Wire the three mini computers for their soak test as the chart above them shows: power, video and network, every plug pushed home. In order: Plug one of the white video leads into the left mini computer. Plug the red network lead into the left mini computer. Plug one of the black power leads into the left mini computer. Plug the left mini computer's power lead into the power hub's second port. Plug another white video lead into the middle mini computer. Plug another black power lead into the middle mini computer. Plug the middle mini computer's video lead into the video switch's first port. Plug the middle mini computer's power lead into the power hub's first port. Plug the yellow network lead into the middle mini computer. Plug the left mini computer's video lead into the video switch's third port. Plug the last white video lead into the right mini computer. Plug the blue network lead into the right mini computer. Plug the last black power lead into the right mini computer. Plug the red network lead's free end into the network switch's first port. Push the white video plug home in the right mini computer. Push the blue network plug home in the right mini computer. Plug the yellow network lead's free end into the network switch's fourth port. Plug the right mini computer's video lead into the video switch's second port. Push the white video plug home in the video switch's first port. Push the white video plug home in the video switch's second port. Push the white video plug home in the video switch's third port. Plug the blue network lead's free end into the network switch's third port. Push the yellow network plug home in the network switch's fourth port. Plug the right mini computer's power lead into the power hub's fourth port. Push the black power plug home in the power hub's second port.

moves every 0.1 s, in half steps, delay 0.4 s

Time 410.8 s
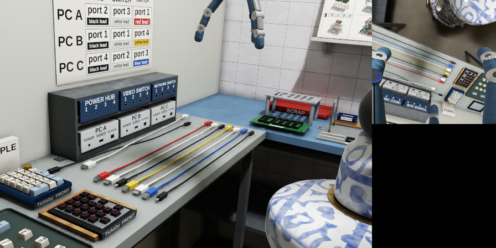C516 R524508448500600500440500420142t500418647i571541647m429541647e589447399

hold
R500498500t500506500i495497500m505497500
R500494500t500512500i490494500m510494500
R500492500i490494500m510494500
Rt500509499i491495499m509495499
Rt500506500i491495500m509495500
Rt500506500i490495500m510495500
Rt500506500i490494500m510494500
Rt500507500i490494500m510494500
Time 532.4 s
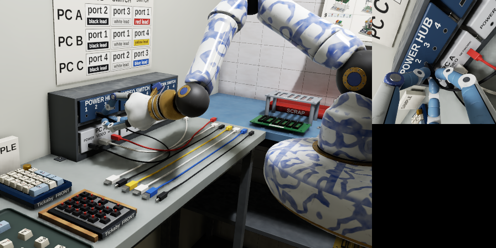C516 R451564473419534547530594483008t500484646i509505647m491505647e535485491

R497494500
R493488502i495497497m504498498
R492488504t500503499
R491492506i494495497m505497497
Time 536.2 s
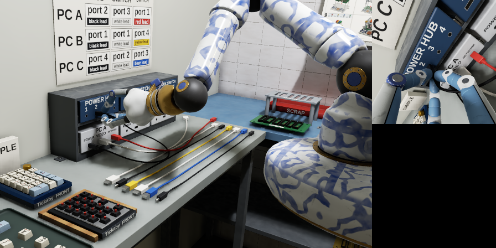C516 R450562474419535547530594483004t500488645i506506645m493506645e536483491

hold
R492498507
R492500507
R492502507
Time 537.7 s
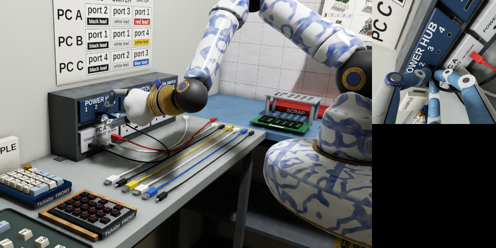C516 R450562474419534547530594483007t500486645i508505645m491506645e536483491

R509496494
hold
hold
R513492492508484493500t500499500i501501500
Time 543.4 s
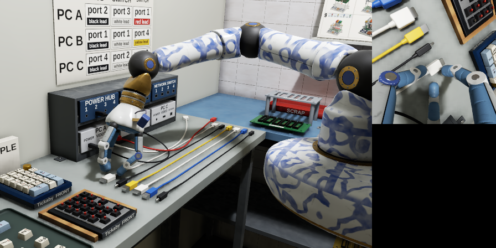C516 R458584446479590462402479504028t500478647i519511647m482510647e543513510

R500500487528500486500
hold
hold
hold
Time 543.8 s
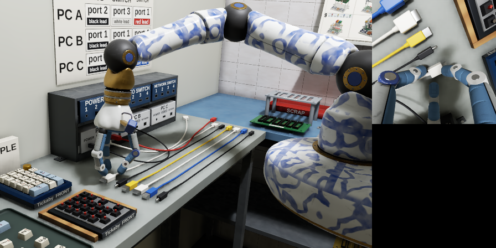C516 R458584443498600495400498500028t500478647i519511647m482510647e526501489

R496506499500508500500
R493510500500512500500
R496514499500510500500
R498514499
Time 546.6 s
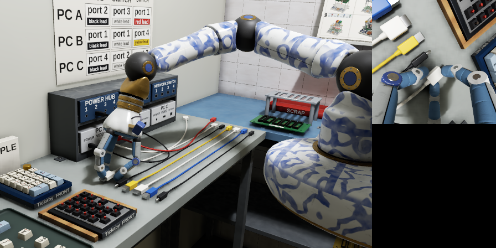C516 R458586443476590463403478510024t500481646i519511645m484510647e538509505

R502502507464500525500e564614521
R504502505462500524500
R504502505466500522500e553598500
R502502504479500514500m501497499
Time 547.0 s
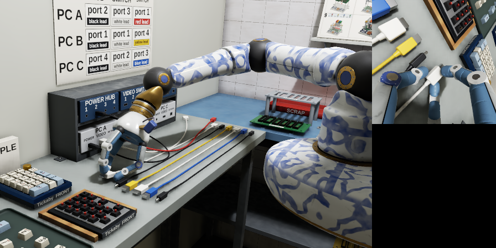C516 R458586443462572442408465518023t500481646i519510645m484510647e551524516

R502502501491500506500m503497499
R500500500
hold
Rt500503499i499499500m504497498
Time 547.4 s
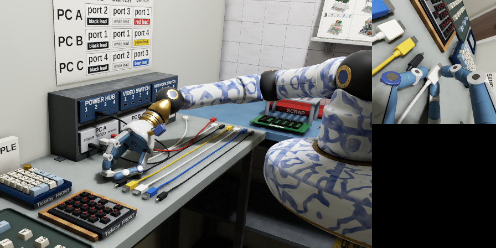C516 R458586444452548427415456528023t500481646i518510645m485510647e564548518

Rt500507498i494497498m508494496e498486503
R500498500t500509497i491495496m511492494
R500494500t500509496m511492494e496480505
R500494500t500509496i494497497m511491494e496480505
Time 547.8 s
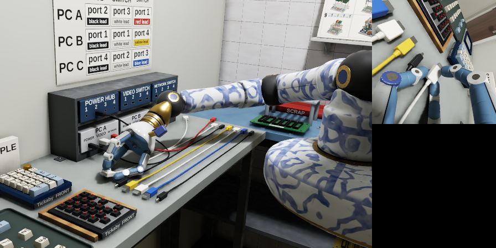C516 R458586444451547426415456528023t500481646i518510645m485510647e565549518

R500492500t500510496i496498498m511490493e498484503
R500492500t500512495i494497497m513488492e499492502
R500490500t500514494i492495496m516487490e503494502
R500490500e503494502
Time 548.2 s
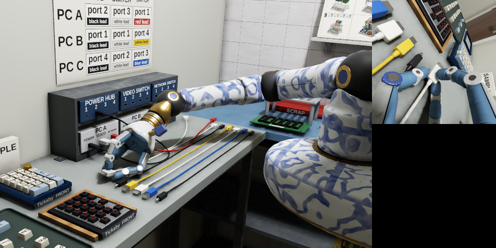C516 R458585444451547426415456528016t500482646i511506642m488511646e564546518

Re502496501
hold
hold
R503470502501514498500
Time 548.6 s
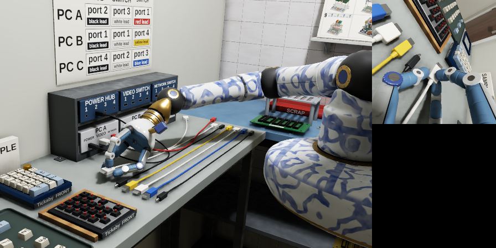C516 R458584444451547426415456528013t500483646i510505642m489512646e564543519

R507438508500528497500
R516418519500538497500t500514493i492496495m516485489
R520416530498544496500i493497496m514486490
R529424544495548496500i492496495m516485489
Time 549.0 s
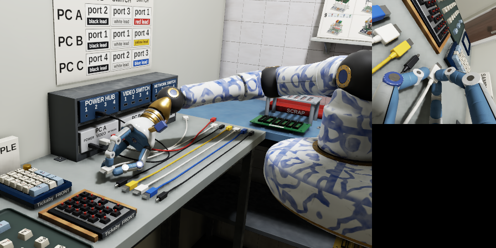C516 R458583444451547427415456529013t500483646i509505642m489512646e564543519

R535436554495550496500t500516492i490495494m518484487
R537448568495550496500t500518490i488494492m520482484
R537460578497550498500t500519490i487493492m521482484
R535476587497550498500i488494492
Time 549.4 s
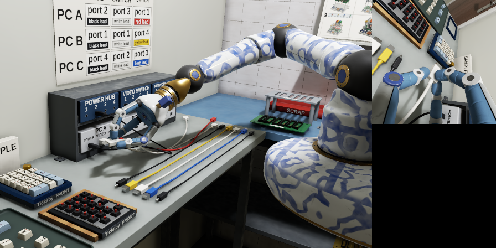C516 R462565450431548446428459556013t500483646i509505642m489512646e570501520

R535488589498552496500
R534502591497550498500
R530512593497550498500
R526526592497550498500
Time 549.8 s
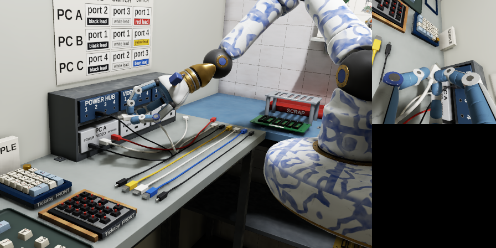C516 R469556467417549472452463579011t500484646i508504641m490512646e576469504

R519536587497552498500
R511548581497552498500
R503558575497550498500
R491568566497550498500i489494493m521481483
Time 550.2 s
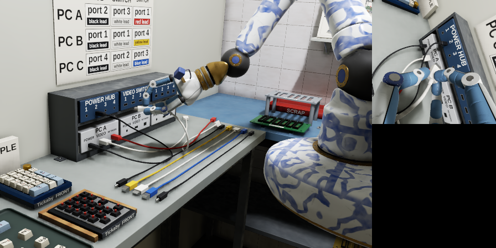C516 R475558484413550498478466591011t500484646i508504641m490512646e577462497

R482574554498548499500
R477572538498534499500
R478562523498520499500
R484538511
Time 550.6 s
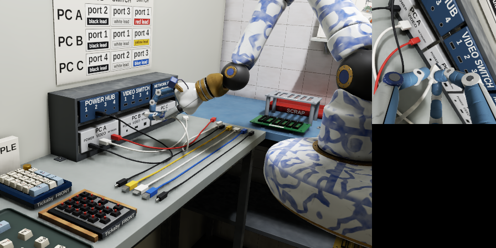C516 R477568502418551527512469594011t500484646i508504641m490512646e569464497

hold
Rt500517491i492496496m518482486
Rt500513493i496499498m513484489
hold
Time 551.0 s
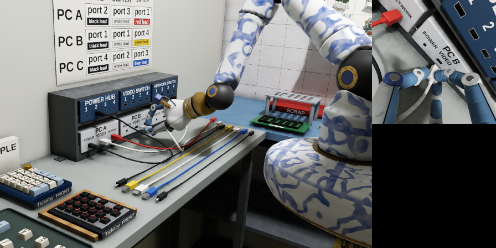C516 R473581510426551543532471590011t500484646i508504641m490512646e555476501

hold
R498500499t500514493
hold
R498500499
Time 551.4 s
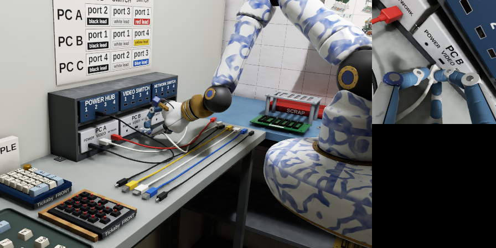C516 R473582510426551543532471590012t500483646i508504641m490512646e554478502

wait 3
R499500502504500508500
R498500503506500515500
R496502505506500512500t500515492i495498497m515482488
R496500505504500508500t500514493i496499498m513483489
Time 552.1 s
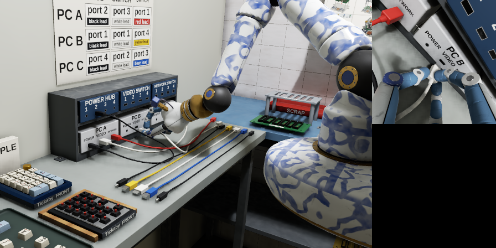C516 R473582510426551543532471590012t500483646i508504641m490512646e554478502

Ri496499499
R500500503500500503500
hold
hold
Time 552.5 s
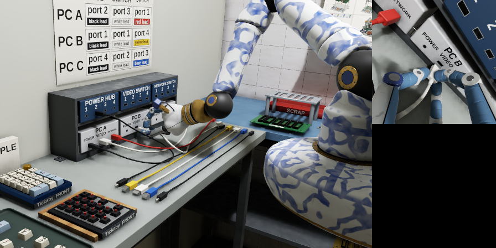C516 R472582511422544545534470589012t500483646i508504641m489512646e553482504

hold
hold
hold
R502498501
hold
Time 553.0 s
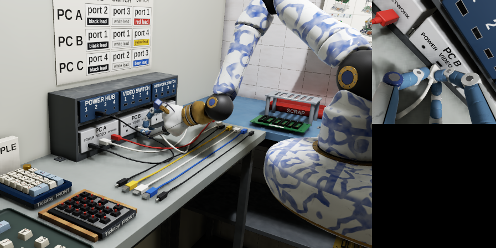C516 R472582511422543545535470589012t500483646i508504642m489511646e553483505

hold
R500500500
hold
R497500500503500500500
R493500502
R492500504
R492498504m513482489
R492498504
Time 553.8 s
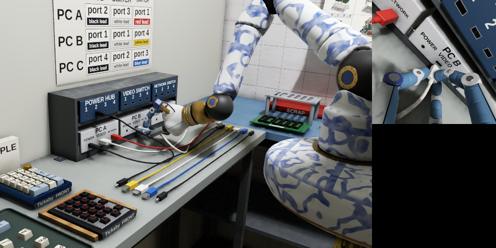C516 R472582511422543545534469589012t500483646i508504642m489511646e553483505

R490498507t500516492i494498497m516481487
R490500507t500518490i493497496m519480485
Rt500520489i491496495m521480483
hold
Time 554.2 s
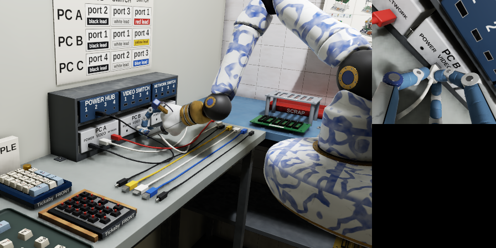C516 R470581512422543545535469589012t500483646i508504641m489511646e552484505

R494498505
hold
hold
R491500506
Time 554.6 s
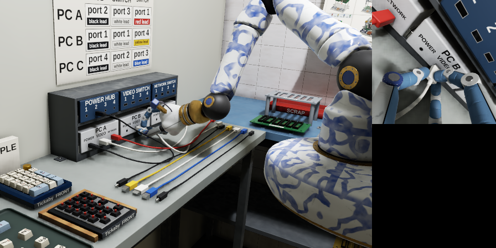C516 R470582512422543545534469589011t500483646i507504641m489510646e552484505

hold
R490498507
hold
R490500507502500501500
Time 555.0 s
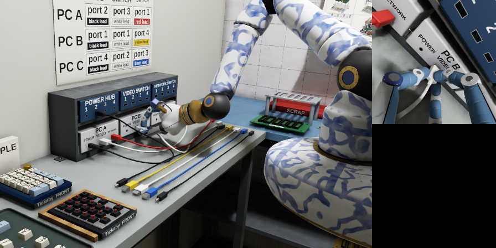C516 R470581512422543545534469589011t500483646i507504641m489510646e552483504

R490500507
hold
Rt499520489i493496496m521480482
hold
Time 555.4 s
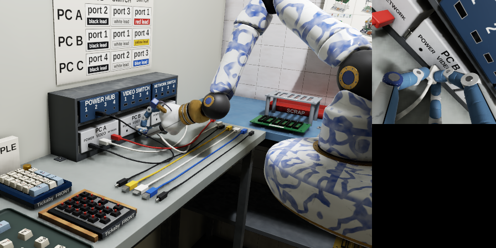C516 R470581512422543545534469589011t500483646i507504641m489510646e552483504

hold
R490500507
R488500509
hold
R488498509
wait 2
R488500509
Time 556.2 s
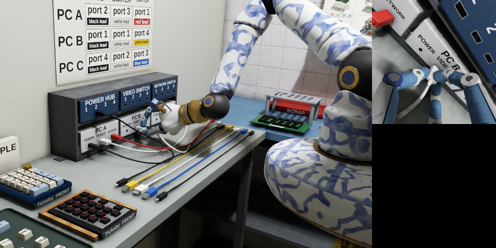C516 R470581513422543545534469589011t500483646i507504641m489510645e552484504

hold
Rt499520489i494496497m521480483
Rt499520489
Rt499520489
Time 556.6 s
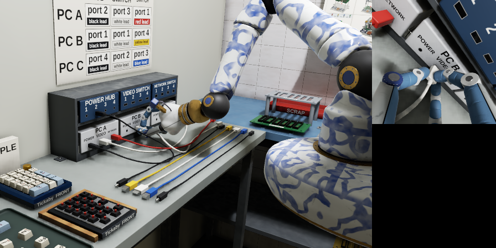C516 R469581513422543545534469589011t500483646i507504641m489510645e552483504

Rt499521489m521480483
Rt499521489
R492500507t499521489
Rt499521489
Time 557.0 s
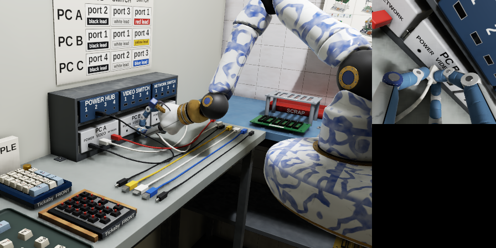C516 R469581513422543545534469589011t500483646i507504641m489510645e552484504

R490498507t499521489
Rt499521489
Rt499521488i494496497
R490500507t499521488i495496497
Rt499521488
Rt499521488
Rt499521488
Rt499521488
R494500505t499511495i498498499m511490493
R498500503t500500501i499500500m501500500
R502500501t500499500i501500500m499500500
R503500500t500499500i502501500m499500500
R506500499t500499499i503502500m498500500
R508500496t500498499i503502500m498501499
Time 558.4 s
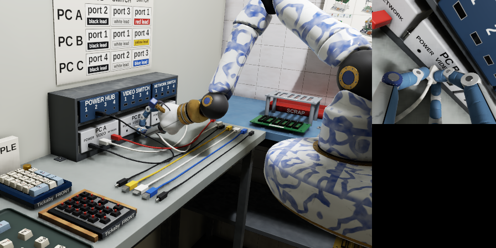C516 R469581513422543545534469589012t500482646i507504641m489511646e552484504

R512498494t500497499i503502500m496501499
R514494491m498501500
R513494492t500499500i503502502m496501501
Ri505504503m496500501
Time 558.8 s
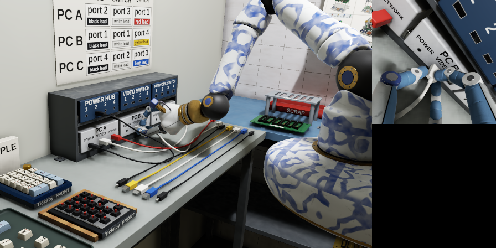C516 R470581513422542546534469588017t500479646i510505641m487512646e552483505

Rt500499501i507504504m496500501
Ri506504504m497499501
Ri505503503
R508482493500498500500t500501500i501501501m501498500
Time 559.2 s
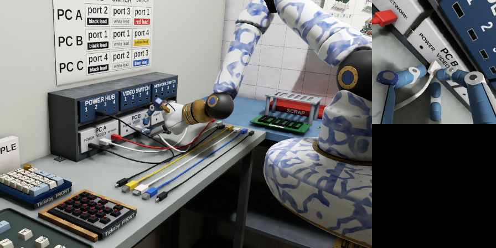C516 R472580511422542546534469588023t500477646i513507642m483513646e553482504

R519450482500494497500t500505498i495498498m506496497
R527424465499480494500t500502500i499499500m502498499
R524412445497460490500t500504499i495497498m505497498
R519418432498446486500t500499501i503501501m497501501
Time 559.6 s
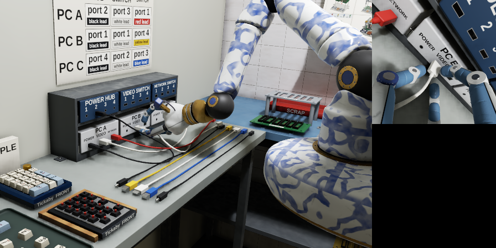C516 R472579511421542545534469589030t500476646i519511646m480512647e554481504

R513432417500440483500
R503450407502438484500t500498501
R495464401504436485500i502501501m498501501
R489478399504438485500
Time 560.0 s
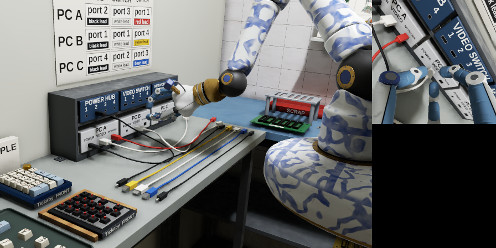C516 R477563500416548525510468594021t500480646i516509645m484509645e568462494

R484490395506438485500
R480504397508438486500
R477518405508438489500
R476530412508438489500
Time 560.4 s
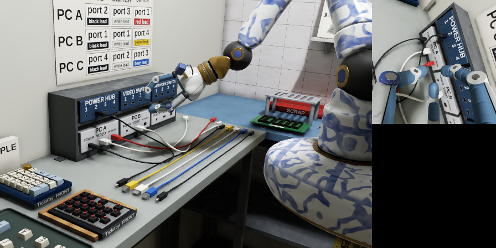C516 R477555479419557491466466588028t500478647i519511646m481511646e579456491

R476542419510438490500
R479556432512440491500
R483568447513440492500
R488568466512446494500
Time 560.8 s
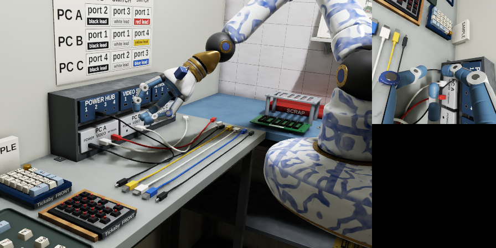C516 R473559458435566463430466563028t500478647i519511646m481511646e577472506

R495560484511458496500
R500542493508472496500
R501520498
hold
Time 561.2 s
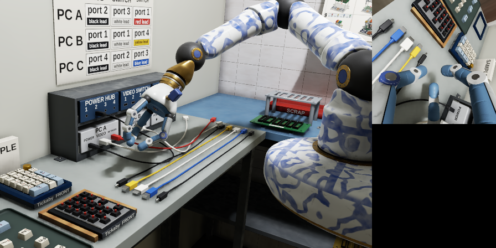C516 R470572446458573446409466525028t500478647i519511646m481511646e564499517

hold
R500498500500500500500
hold
hold
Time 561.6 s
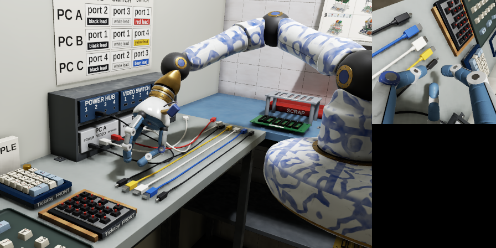C516 R470577445466575444406467512028t500478647i519511646m481511646e560505517

R494510495
R487522490
R484526488500498500500
R486524489
R492524491
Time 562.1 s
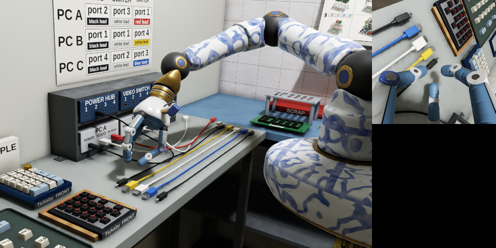C516 R470577445466575444406467512028t500478647i519511646m481511646e559505517

R495522496
R500516500
R499510502
R493506502
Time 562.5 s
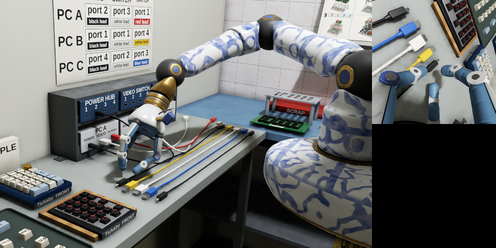C516 R467583443467575443406468511028t500478647i519511646m481511646e554509516

R487502508
R483500510
R483500510t500499500
R491500506
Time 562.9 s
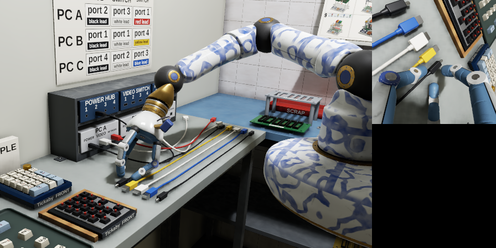C516 R467586443467575443406467511028t500478647i519511646m481511646e554510516

R496500502503500500500
R498494496517500490500e477456478
R499486492532500481500
R498484486541500476500
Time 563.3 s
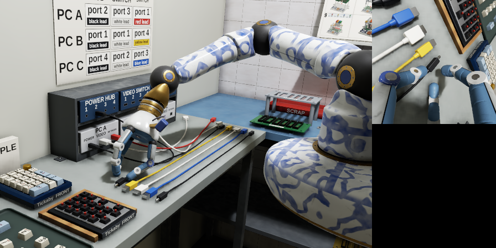C516 R464586445467575443406468511028t500479646i519511646m481511646e552512515

R499486484544500475500
R498490483544500475500
R499494482544500475500e436456412
R500498480544500475500
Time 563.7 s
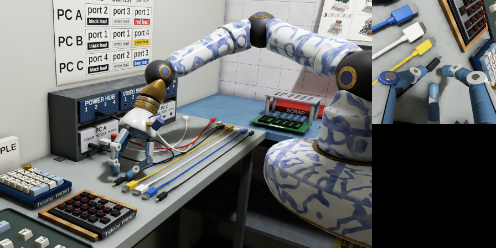C516 R463585444474585455404474507028t500478646i519511646m481511646e544499507

R499500482540500477500
R500500487526500485500
hold
hold
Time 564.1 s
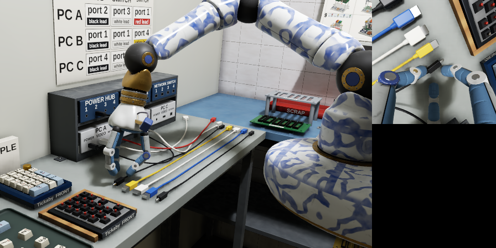C516 R464584442488597480401489502028t500478646i519511646m481511646e534489493

hold
R501506496500488500500
R501512496500476500500
R501516496500480500500
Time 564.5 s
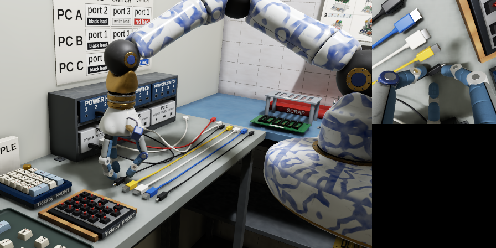C516 R464584440499600498400499501028t500478646i519511646m481511646e526487481

R501516498
R500512500
R500512500
R500512500
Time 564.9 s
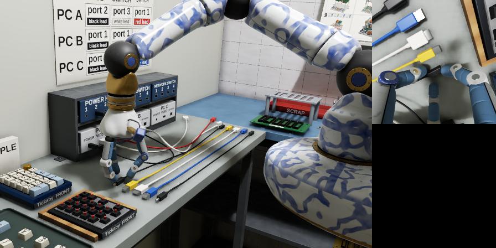C516 R464585439499600498400499492028t500478646i519511646m481511646e526488481

R500514503t500502500i502502501m502499500
Rt500504500m504498500
R502512504t500504500i503503502m504498500
Rt500504500i504503502m504498500
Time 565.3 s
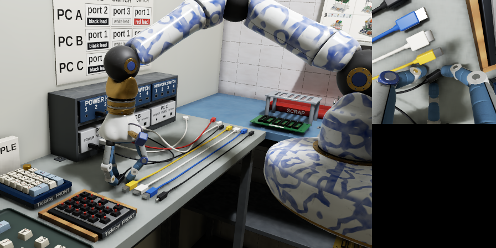C516 R464587438499600498401499489027t500478646i518510645m481511646e525489481

Rt500504500i504503503m504498500
Rt500504500i505503503m504498500
Rt500504500i505503503m504498500
Rt500505500m504498500
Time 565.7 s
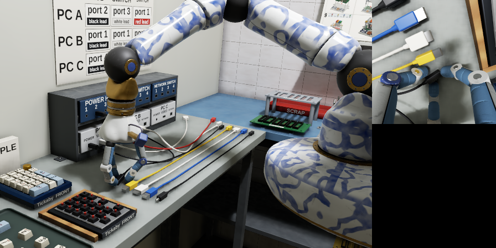C516 R464587438499600498401498489024t500481646i519510644m483509647e525490481

Rt500500499i498499499m501499499
Rt500501499i495498498m502498498
Rt500500499
hold
